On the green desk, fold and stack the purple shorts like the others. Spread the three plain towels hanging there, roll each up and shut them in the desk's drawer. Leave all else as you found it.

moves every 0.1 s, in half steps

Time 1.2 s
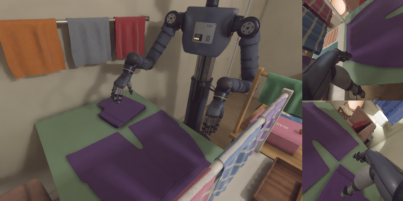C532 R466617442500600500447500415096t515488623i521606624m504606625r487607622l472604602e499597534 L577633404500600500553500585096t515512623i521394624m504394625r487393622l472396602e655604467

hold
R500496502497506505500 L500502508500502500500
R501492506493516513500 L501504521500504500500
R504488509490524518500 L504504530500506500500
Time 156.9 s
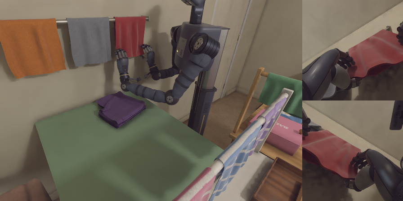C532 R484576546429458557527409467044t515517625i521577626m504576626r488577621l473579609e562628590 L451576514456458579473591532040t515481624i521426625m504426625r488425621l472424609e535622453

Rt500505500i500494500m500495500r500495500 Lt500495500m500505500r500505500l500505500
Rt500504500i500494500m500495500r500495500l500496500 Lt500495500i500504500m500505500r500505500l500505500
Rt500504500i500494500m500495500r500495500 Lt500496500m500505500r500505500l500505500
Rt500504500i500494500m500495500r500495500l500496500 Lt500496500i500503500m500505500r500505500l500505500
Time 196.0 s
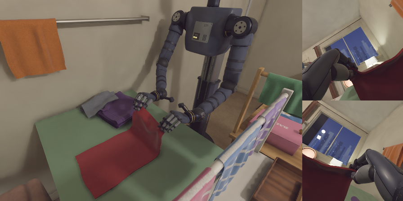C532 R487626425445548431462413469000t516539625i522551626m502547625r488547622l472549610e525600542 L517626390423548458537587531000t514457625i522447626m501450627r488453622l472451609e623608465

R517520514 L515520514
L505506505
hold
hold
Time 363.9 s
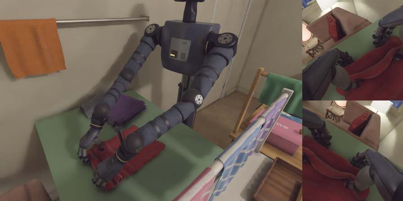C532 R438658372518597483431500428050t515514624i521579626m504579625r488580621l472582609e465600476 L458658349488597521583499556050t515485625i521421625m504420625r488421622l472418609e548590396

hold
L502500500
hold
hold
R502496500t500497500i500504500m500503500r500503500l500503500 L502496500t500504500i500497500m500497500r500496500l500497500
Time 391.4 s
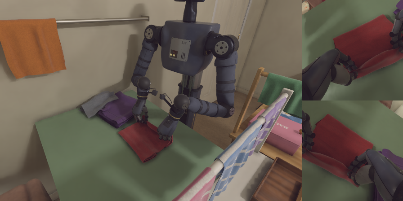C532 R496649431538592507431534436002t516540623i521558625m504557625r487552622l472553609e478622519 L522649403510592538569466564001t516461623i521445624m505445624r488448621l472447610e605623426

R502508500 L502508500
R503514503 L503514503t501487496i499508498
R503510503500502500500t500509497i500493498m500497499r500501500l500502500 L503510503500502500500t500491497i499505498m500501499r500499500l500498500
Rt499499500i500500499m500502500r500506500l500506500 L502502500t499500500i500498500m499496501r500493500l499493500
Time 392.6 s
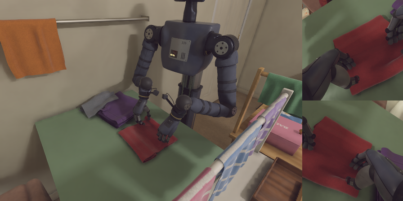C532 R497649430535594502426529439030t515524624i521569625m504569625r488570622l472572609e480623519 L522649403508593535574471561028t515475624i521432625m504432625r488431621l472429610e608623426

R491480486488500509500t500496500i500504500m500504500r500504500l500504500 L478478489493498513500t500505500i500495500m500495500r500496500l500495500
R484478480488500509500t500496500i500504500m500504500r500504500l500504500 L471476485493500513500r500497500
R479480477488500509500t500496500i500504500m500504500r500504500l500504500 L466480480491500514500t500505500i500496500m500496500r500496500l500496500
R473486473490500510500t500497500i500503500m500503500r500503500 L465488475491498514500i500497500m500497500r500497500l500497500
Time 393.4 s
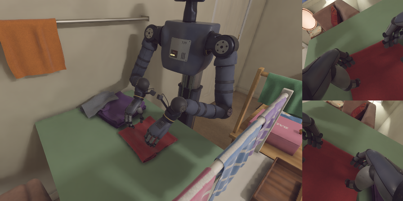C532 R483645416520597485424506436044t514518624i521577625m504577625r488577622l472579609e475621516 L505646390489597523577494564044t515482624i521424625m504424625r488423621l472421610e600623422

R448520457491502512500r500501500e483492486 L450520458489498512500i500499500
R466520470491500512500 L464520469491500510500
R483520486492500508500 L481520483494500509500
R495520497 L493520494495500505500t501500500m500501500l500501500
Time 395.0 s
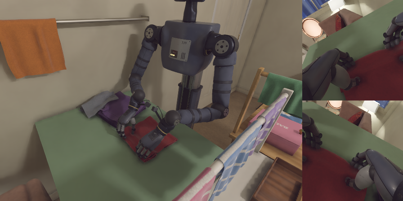C532 R474656409510597477424493436033t516525624i521573625m504573624r488573622l472574609e474621516 L496656383479597514577507564034t516476623i521428625m504426625r488427621l472426610e597624424

Rt501515497i499491499m500496500r500495500l500497500 L502502502t501485497i500508499m500505499r500504500l500503500
Rt500508498m500496500r500494500l500495500 L502502502t500490498i500506499m500505500r500505500l500504500
Rt500501500i500497500m500497500r500494500l500494500 Lt500497500m500505500r500505500l500505500
Rt499498501m500497500r500494500l500495500 Lr500505500l500505500
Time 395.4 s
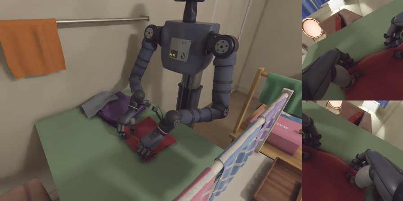C532 R474657409511597477423493436019t516533622i520567625m504568624r488568622l472568610e474621516 L496656383479597514577507564019t516466622i521434624m504431624r488432621l472431610e597624424

Rt499497501 Lt499501501i500502500m500503500r500505500
Rt499499501r500496499l500498500 Lt500499500i500502500m500503500l500503500
Rt500506499i500496499m500497500l500498500 Lt500493498i500505499m500504499r500503500
Rt500511497i500494499m500496500r500497499 Lt500491497i500506499m500504499r500503500l500502500
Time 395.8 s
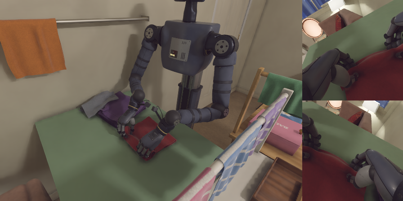C532 R474656409511597477423493436017t516533623i520565624m504566624r488565622l472565610e474621516 L496656383479597514577507564015t516465622i521436624m504434624r488436622l472435610e597624424

Rt500511497i500493499m500496500r500497500l500498500 Lt500491497i499506499m500504499
Rt500510497i500494499m500496499r500496500l500498500 Ll501502500
Ri500494498m500496499r500496500l500498500 Lt501492498i500505499m500504500r500502500
Rt500509497m500496499r500496499l500498500 Li500505499r500503500
Ri500494498r500496499 Lt501491498m500504499l500501500
Li500506499m500504499r500503500l500502500
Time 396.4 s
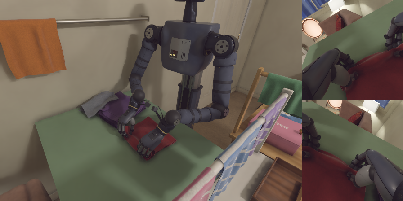C532 R474656409511597477423493436010t517537622i521562624m504562624r487562622l472562610e474621516 L496656383479597514577507564011t516463622i521438624m504436625r488439622l473438610e597624424

Rl501499500 Lt501491497m500505499
Ri500494499 Lt501490497i500507499r500503500l500502500
Li499507498m500505499
Rm500497500 Lt501489497r500503500l500502500
R500500500t500510497r500497500l500499500 L502502500t501488496i499507498m500505498
R500484500 L502486500m500505498r500503499
R500468500i500493498m500496499r500496499l500499500 L502470498i500507498m500506498l500501500
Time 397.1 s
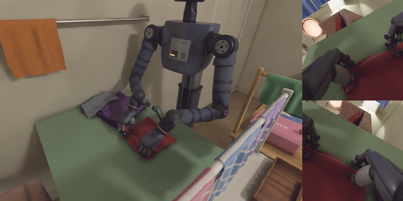C532 R474655409511597477423493436008t517538622i521561624m504561625r487561622l473561609e474621516 L496655383480597514577507564008t516463623i520440625m504439625r488441622l473441610e597624424

R500460500t500510497l500499500 L500460498i500507498
R500458500 L498458500t501488496r500502500
R500458500i499493498r500498500l500499500 L498456500i500507498l500501500
R500462500t500511496m500496498l500499500e486494489 L500460500
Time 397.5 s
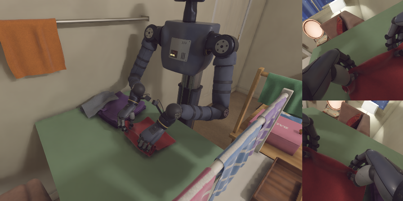C532 R474646409511597477423493436007t517538622i521561625m504561625r487559622l473560609e473620514 L496646383479597514576507564008t516463623i521440625m504440624r488443622l472442610e596623421

R500476500r500498500e490494491 L500476500i500508498m500504499
R500492500m500496499
Ri500492498 Lt501487496r500502500l500501500
Lm500505498
Rr501498499l500499500 Lt501486495i499508497
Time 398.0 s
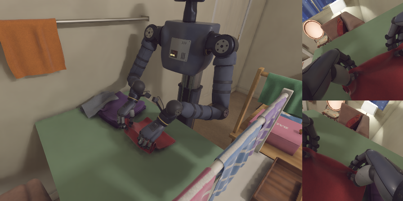C532 R474643409511597477423493436007t517538623i521560625m504560625r487558622l473559609e472619513 L496643383480597514576507564007t516463623i521441625m504441625r488444622l472443610e595623421

Rt500512496m501496498 Li499509497r500502499l500501500
R498488498500500502500r500497499 L498488498500500502500
R497466497497500505500l500499500 L497466497497500505500m501505499
R493448494494500507500i499492498 L493448494494500507500
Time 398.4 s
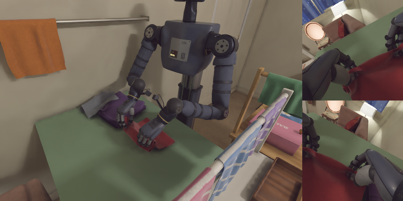C532 R473638408508597475424490436007t517538623i521560625m505560625r487557622l472557609e471619512 L495638382477596512576510564007t516463623i521441625m504441625r488445622l472444610e595623420

R488442491494500507500m500496499 L490442490495500505500t501486495
R484442488494500507500 L485440486494500507500m500505498l500501500
R483440486494500507500t500512496i500491497m500495499 L483442486494500507500r500501500
R483442484494500507500m500495498l500499500e480484473 L481442485494500507500
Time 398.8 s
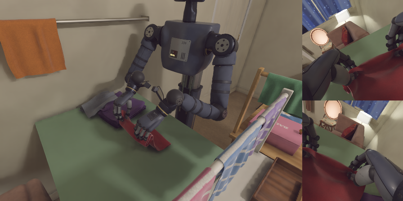C532 R469625405503596471424483437006t517538623i521560625m504560626r487557622l472557609e469617508 L491625379472596508576517563007t516462623i521441625m504441625r488446622l472445610e591621416

R481440483494500507500t500513496r501498500 L481440485494500507500
R477440483494500507500m500495498 L477438483494500507500
R474436480492500508500i500491497r501497500 L474436478492500508500t501486495
R469432474491500510500t500513495i500490497l500499500 L471432475491500510500
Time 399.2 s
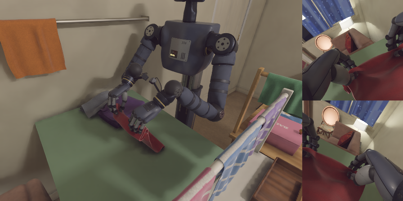C532 R464611401497594466426475438006t517539623i521560625m504560626r488556623l472556609e464613501 L486611374466594503574525562006t516462623i521440625m504441626r487446622l472445610e584618410

R466428470491500510500m500494498r500497499 L465430472491500510500
R462430469491500510500e474468463 L462430469491500510500r500501500e464468459
R460434468491500510500e473466467 L461432466491500512500i500510497e475460449
R459440466491500512500t499514495e478470470 L459440464491500512500e474464459
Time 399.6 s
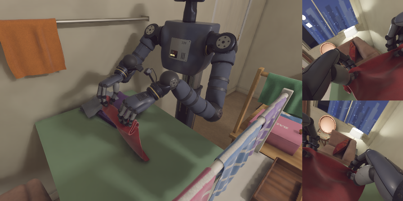C532 R455595393490591460428465440005t517539623i522560626m504559626r487555622l472555609e459606493 L477595367459591497572535560006t516462623i521440626m504441626r487446622l472445610e576611401

R461450466490500510500e483474476 L461450466491500510500
R462462469492500508500e486478482 L462462469491500510500m501506498
R462472471494500509500e488480483 L464472471492500508500t500486495
R464478469494500507500i499489496l500499500e489482485 L464478471494500507500e485472474
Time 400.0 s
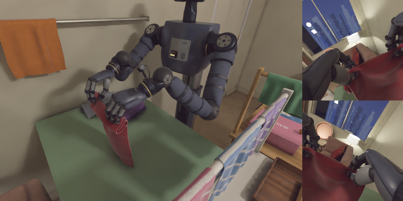C532 R446587386484588455431458442005t517539623i522560626m504559626r487555622l472555609e455601488 L468587360453588492570543558006t517461623i522440626m504441626r487446622l472445610e569605397

R466480470495500505500 L464480469495500505500m500506497r500501500l500501500e491466469
R466482470495500505500 L466482468497500505500t500486495e484472480
R465486472494502507500 L468486470496500507500i499511496
R463488473494502507500 L465490472494500507500
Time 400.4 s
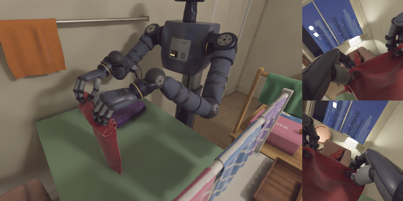C532 R438584379480586452432453444005t517539623i521560626m504559626r487555622l472554609e454597485 L460584353449586490568547556006t517461623i521440626m504441626r487446622l472446610e566599392

R465492472495500505500 L465492474495498505500e488474483
R472496477495500503500 L472496477497498503500e497474479
R488498489 L489498485497500503500
hold
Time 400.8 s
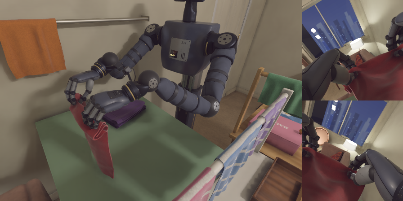C532 R433583375479584450433450445005t517539623i521560626m504559626r487555622l472554609e453595483 L455583348447584487567550555006t517461623i521440626m504441626r487446622l472446610e564595389

hold
hold
hold
hold
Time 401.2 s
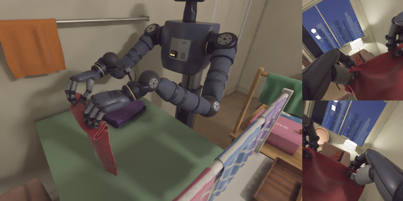C532 R433583375478584450433450445005t517539623i521560626m504559626r487555622l472554609e453595483 L455583349447584487566550555006t517461623i521440626m504441626r487446622l472446610e564595389

R500502500
hold
R500500502
hold
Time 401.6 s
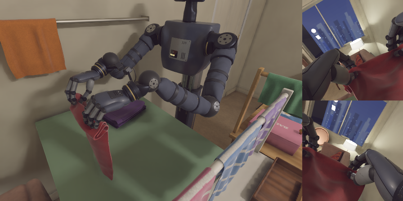C532 R433583375478584450433450445005t517539623i521560626m504559626r487555622l472554609e453595483 L455583349447584487566550555006t517461623i521440626m504441626r487446622l472446610e564595389

hold
hold
hold
hold
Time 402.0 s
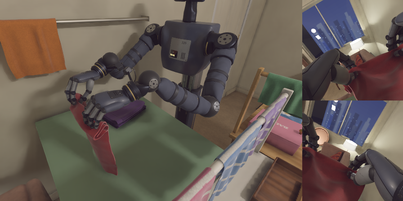C532 R433583375478584450433450445005t517539623i521560626m504559626r487555622l472554609e453595483 L455583349447584487566550555006t517461623i521440626m504441626r487446622l472446610e564595389

hold
hold
hold
hold
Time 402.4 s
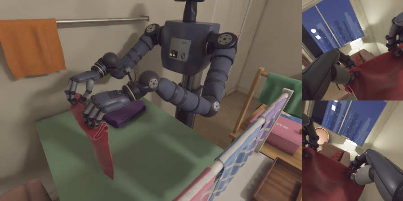C532 R433583375478584450433450445005t517539623i521560626m504559626r487555622l472554609e453595483 L455583349447584487566550555006t517461623i521440626m504441626r487446622l472446610e564595389

hold
hold
hold
hold
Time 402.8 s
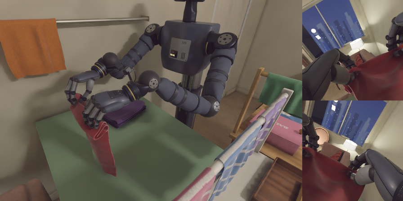C532 R433583375478584450433450445005t517539623i521560626m504559626r487555622l472554609e453595483 L455583349447584487566550555006t517461623i521440626m504441626r487446622l472446610e564595389

hold
hold
hold
hold
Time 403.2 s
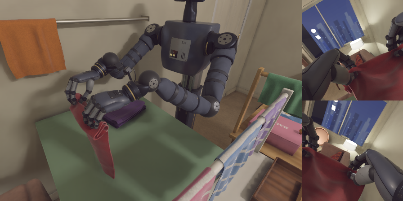C532 R433583375478584450433450445005t517539623i521560626m504559626r487555622l472554609e453595483 L455583349447584487566550555006t517461623i521440626m504441626r487446622l472446610e564595389

hold
hold
hold
hold
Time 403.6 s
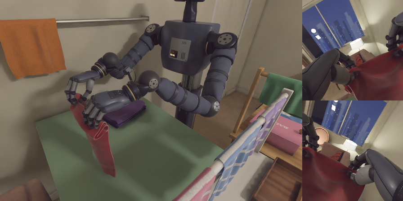C532 R433583375478584450433450445005t517539623i521560626m504559626r487555622l472554609e453595483 L455583349447584487566550555006t517461623i521440626m504441626r487446622l472446610e564595389

hold
hold
hold
hold
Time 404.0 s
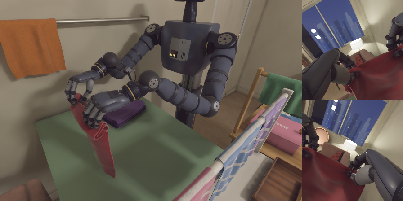C532 R433583375478584450433450445005t517539623i521560626m504559626r487555622l472554609e453595483 L455583349447584487566550555006t517461623i521440626m504441626r487446622l472446610e564595389

hold
hold
hold
hold
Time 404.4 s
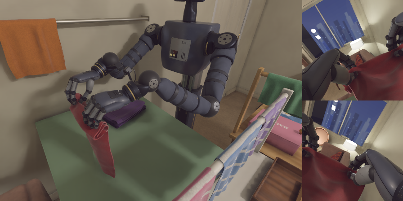C532 R433583375478584450433450445005t517539623i521560626m504559626r487555622l472554609e453595483 L455583349447584487566550555006t517461623i521440626m504441626r487446622l472446610e564595389

hold
hold
hold
hold
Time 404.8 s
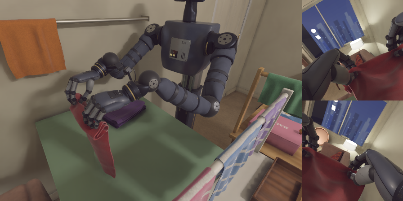C532 R433583375478584450433450445005t517539623i521560626m504559626r487555622l472554609e453595483 L455583349447584487566550555006t517461623i521440626m504441626r487446622l472446610e564595389

hold
R507518506503500497500 L507518506505500495500
R512536511508500492500 L512536511508500492500
R515544514509500490500 L515542514509500490500
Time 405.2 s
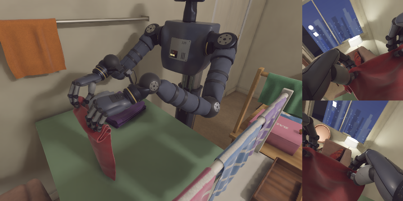C532 R435589377482587453431455443005t517539623i521560626m504559626r487555622l472554609e454597484 L457588350451587491569545557006t516461623i521440626m504441626r487446622l472446610e565596389

R519542515509500490500 L519544515509500490500
R522546519509500490500 L523546517509500490500
R526544520508500492500m500494497 L526544522509500490500
R529546525508500492500e506518520 L529546525509500490500
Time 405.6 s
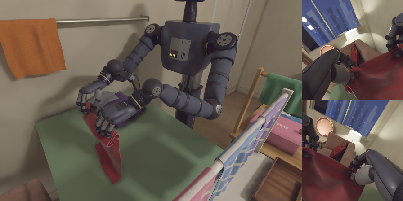C532 R440599381489590459428464441005t517539623i521560625m503559626r487555622l472554609e456601487 L462599355458591497572536560006t516462623i521441626m504441626r487446622l472446610e569600391

R533548528509500490500r500498499 L533546528508500492500
R536548531509500490500 L536548531509500490500
R540548532509500490500 L540548532507500489500
R539548534509500490500t500514495 L541548534509500490500
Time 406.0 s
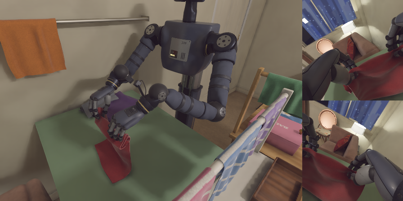C532 R449610388496593464426473439005t517539623i521559625m503558625r487555622l472554609e459606493 L471610362465594502574527562006t516462624i521441626m504441626r487446622l472446610e576605394

R541548536508500492500 L541550534509500490500
R541550536508500492500 L539550534509500490500
R539550534510500490500 L539548536509500490500
R541550534511498488500 L543550536509500490500
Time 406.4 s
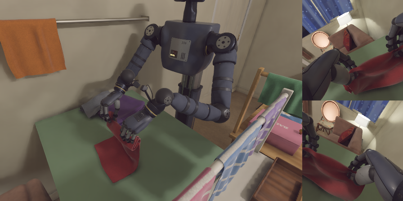C532 R458621396503596471424483437005t517538624i521559625m503558625r487555622l472554609e464612499 L480621370472596508575517563006t516462624i521441625m504441625r487447622l472446610e584610398

R545552537511498488500e516518530 L545554537511500488500
R546556539511500488500e517518533 L547556537511500488500
R548556540511500488500m501495498e522520532 L546556539509502488500
R546554539511500488500e523520532 L546554541511502488500
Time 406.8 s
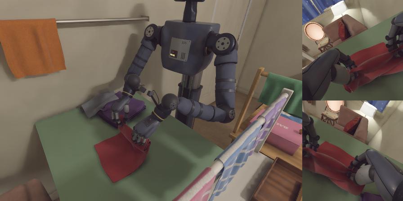C532 R469634405512597479423495436005t517538624i521559625m504558625r487554622l472554609e468616506 L491634379481597515577505564006t516463624i521442625m504442625r487447622l472446610e593614403

R545550537511500488500e522518530 L544552539511500486500
R541546534511500488500e519514525 L541546534511500486500t501484494
R536540531511500486500e516512520 L536538529511500488500r500501499
R529532525511500486500e513508513 L531530526511500486500
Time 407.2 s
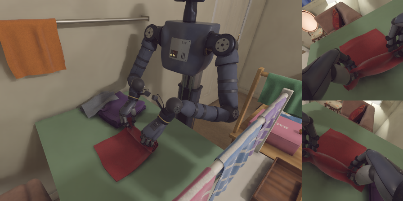C532 R478644413521597486424508436005t517538624i521558625m504558625r487554622l472554609e472619511 L500643387490597523576493564006t516463624i521442625m504442625r487447622l472446610e600616407

R526526522511500486500e510506509 L526526522511500486500
R519520517511500486500 L519522517511500486500
R512514509511500486500 L512516511512500484500
R497508497514500485500r500498500 L497506497514500483500
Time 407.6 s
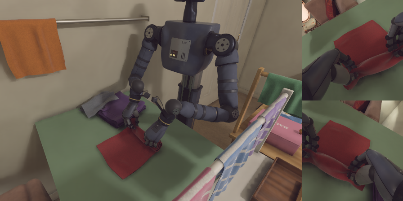C532 R482648416532595495425521437005t517538624i521558625m504557625r487554622l472554609e474620512 L504647390501595532575478563006t516463624i521442625m504442625r487447621l472446610e600616407

R481504485517500481500 L481502483517500481500
R470502477517500479500 L471502475517500481500
R467502472517500481500t500515494 L467504472515500481500
R471506475511500486500 L469506474512500484500
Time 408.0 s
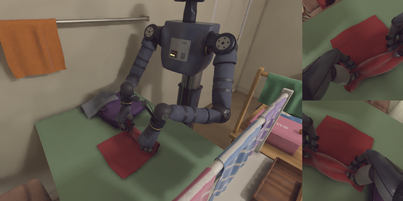C532 R476648411545589506429540441004t517538624i521558625m504557625r487553622l472554609e472617502 L499648385514589543570460559006t516463624i521443625m504442625r487447621l472446610e587613401

R474510478509500490500e476480472 L474510480509500488500
R477514483509500490500e467474476 L477514483509500490500
R477518484509500490500e479480477 L479518483508500492500
R481518485506500493500e494490482 L483516484505500495500
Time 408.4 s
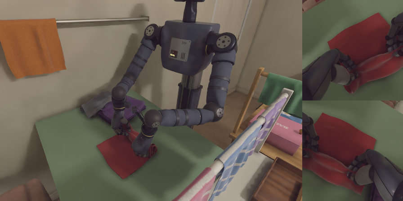C532 R472652407552585512433549444004t517538624i521558625m504557625r487553622l472554609e467613496 L494651381521585549567451556006t516463624i521443625m504442625r487447621l472446610e576609399

R487514487e499494487 L489514487
R492510492 L492512492500500498500
R493508494500500498500 L491508494
L495504497
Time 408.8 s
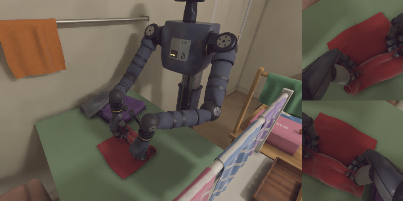C532 R470654406553584513434550444004t517538624i521558625m504557625r487553622l472554609e467612494 L492653379522584550566450556006t516463624i521443625m504442625r487447621l472446610e572608398

hold
hold
R500500500
hold
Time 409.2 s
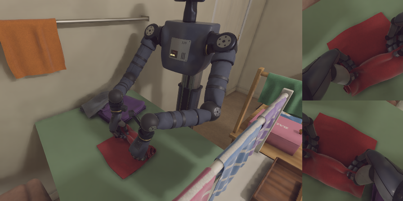C532 R470654405553584512434550444004t517538624i521558625m504557625r487553622l472554609e466612494 L492654379522584550567450556006t516463624i521443625m504442625r487447621l472446610e572608398

R502494502 L502496500
R505488505 L503490503500500498500
R507488506502500498500 L507488506502500498500
R507492506 L508490508502500498500
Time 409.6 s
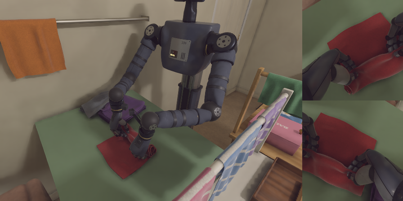C532 R471652406554583513434551445004t517538624i521558625m504557625r487553622l472554609e466612494 L493652380522584550566449555006t516463624i521443625m504442625r487447621l472446610e573608398

R510494509 L512494509
R513498513 L514496511
R517498514 L515498514
R519500515 L517500516
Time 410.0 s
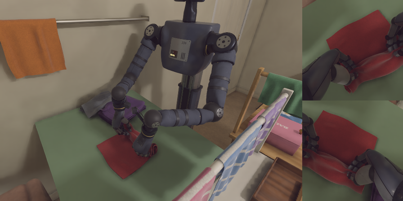C532 R475651410554583513434551445004t517538624i521558625m504557625r487553622l472554609e467613497 L497651384523583550566449555006t516463624i521443625m504442625r487447621l472446610e577610399

R515500514 L515500514
R512500511 L512500509
R507504506 L507504506
R503506503 L503506503
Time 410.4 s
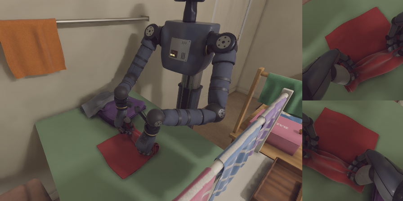C532 R476652411554583513434551445004t517538624i521558625m504557625r487553622l472554609e468614498 L498652385523583551566449555006t516463624i521443625m504442625r487447621l472446610e579611400

R502510500 L502510500
R502514500 L502514500
R502510500 L502510502
hold
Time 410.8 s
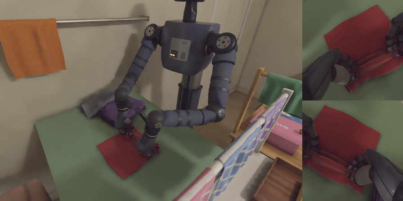C532 R477654411554583513434551445004t517538624i521558625m504557625r487553622l472554609e469615499 L499653385523583550566449555005t516463624i521443625m504443624r487448621l472446610e579611400

hold
hold
R508498508497500503500 L507498506497500503500
R517492514494500509500 L517494514494500509500
R521492517491500510500 L523494517491500510500
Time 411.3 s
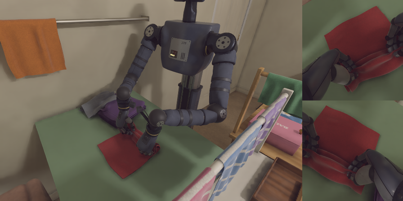C532 R478653413551585511433548444004t517538624i521558625m504557625r487553622l472554609e469616501 L500653387520585548568452556005t516463624i521443625m504442625r487448621l472446610e583612401

R521492517491500510500 L521492517491500510500
R519494517491500510500 L519494517491500510500e541508507
R517496516491500510500 L517496516491500510500
R519498517491500510500 L519498515491500510500m500505498
